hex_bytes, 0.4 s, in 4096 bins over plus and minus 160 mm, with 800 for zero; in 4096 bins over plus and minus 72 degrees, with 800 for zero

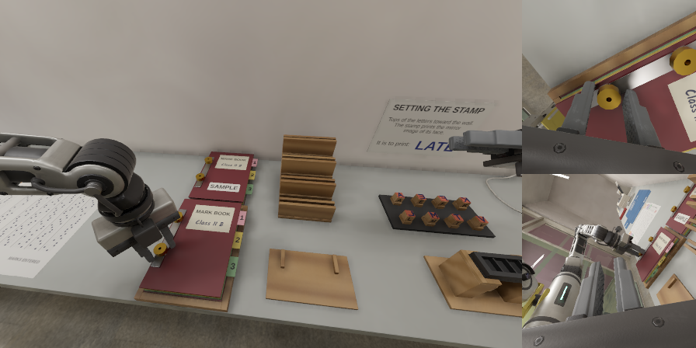R 301 157 246, -99 0 10, 7 77 64, 13. L -203 374 194, 0 100 0, 74 0 67, 32. Base. Head 4 42. Camera 430, 0 67 74, 100 0 0

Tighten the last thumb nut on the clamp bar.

800800800800800800E128038048007FF7FE25BB4A800800800800800
